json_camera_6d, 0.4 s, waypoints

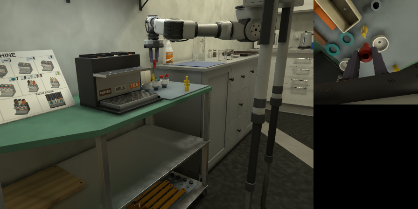R -15 -270 1416, 3 96 27, 88 -15 45, 25. Base. Camera 1103, -3 -96 -27
{"arm": {"position": [-0.015, -0.270, 1.416], "rotation": [-0.474, -0.226, 0.851, 0.880, -0.155, 0.449], "gripper": 0.025}, "base": [0.000, 0.000, 0.000]}

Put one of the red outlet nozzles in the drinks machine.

{"arm": {"position": [-0.034, -0.289, 1.272], "rotation": [-0.474, -0.221, 0.852, 0.880, -0.157, 0.449], "gripper": 0.000}, "base": [0.000, 0.000, 0.000]}
